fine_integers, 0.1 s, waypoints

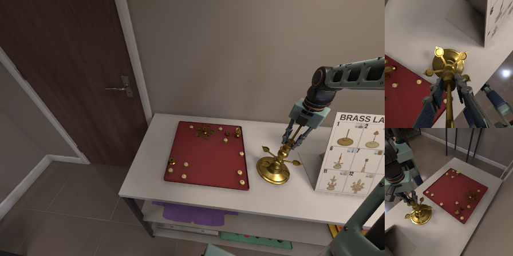R 555 -40 215, -1 -1 -100, -42 -91 1, 27. Camera -4 166 727, 66 27 -70, 38 -93 0
55509,-3988,21484,30601,-6653,-91,2717

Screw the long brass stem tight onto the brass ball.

55415,-4003,21348,29748,-9815,-95,0
